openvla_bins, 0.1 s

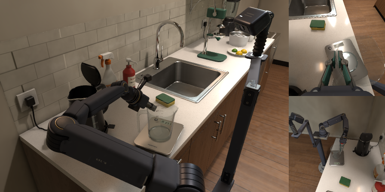R 32 48 982, 53 33 78, 72 31 -62, 7. Camera 684, 1 -86 -51

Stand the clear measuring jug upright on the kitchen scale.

128 128 128 128 128 128 0
